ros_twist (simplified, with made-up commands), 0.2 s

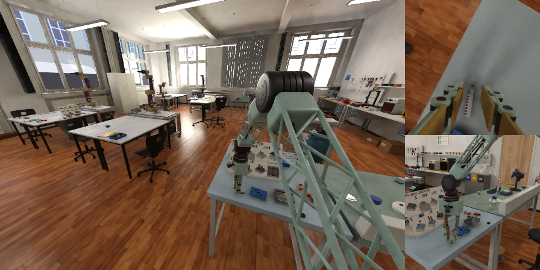R 854 164 45, 0 0 -100, 98 21 0, 34. Base. Camera 71 232 760, 90 21 -38, 23 -97 0

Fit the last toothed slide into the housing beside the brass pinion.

twist: {linear: {x: 0.001, y: 0.000, z: -0.042}, angular: {x: 0.00, y: 0.00, z: 0.00}}
gripper: {position: 0.034}
cmd_vel: {linear: {x: 0.000, y: 0.000}, angular: {z: 0.00}}
